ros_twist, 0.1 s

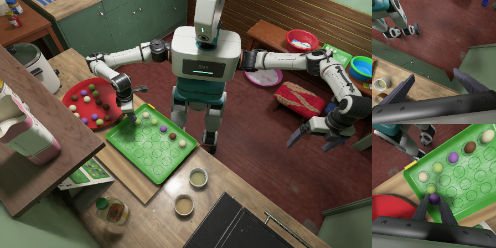R 371 -322 111, 0 -1 -100, 96 29 -1, 33. L 499 441 271, 0 0 -100, 0 100 0, 128. Base. Camera 918 -14 989, -53 -4 -85, -12 99 4

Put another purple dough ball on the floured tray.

right_twist: {linear: {x: 0.045, y: 0.184, z: -0.135}, angular: {x: 0.00, y: 0.00, z: 0.00}}
right_gripper: {position: 0.032}
left_twist: {linear: {x: 0.000, y: 0.000, z: 0.000}, angular: {x: 0.00, y: 0.00, z: 0.00}}
left_gripper: {position: 0.128}
cmd_vel: {linear: {x: 0.000, y: 0.000}, angular: {z: 0.00}}
